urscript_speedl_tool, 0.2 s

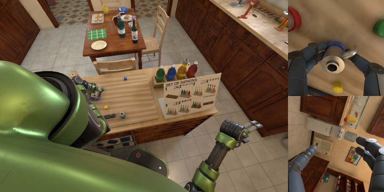R 606 634 166, 94 24 25, 12 -90 41, 80, tips 0 -49 146, 12 48 147, -12 48 147. L -403 803 490, -5 100 -4, 78 6 62, 33, tips 0 25 145, 12 -25 146, -12 -26 146. Base. Camera 835, 0 85 53, 100 0 0

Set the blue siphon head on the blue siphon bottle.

speedl(in_tool([0.001, 0.001, -0.001, 0.00, 0.00, 0.00]), a=5) # right
rq_move(94) # right
set_thumb([0.000, 0.000, 0.000]) # right
set_index([0.000, 0.000, 0.000]) # right
set_middle([0.000, 0.000, 0.000]) # right
speedl(in_tool([0.000, 0.003, 0.008, 0.01, 0.03, 0.51]), a=5) # left
rq_move(217) # left
set_thumb([0.000, 0.000, 0.000]) # left
set_index([0.000, 0.000, 0.000]) # left
set_middle([0.000, 0.000, 0.000]) # left
set_base([0.000, 0.000, 0.00])
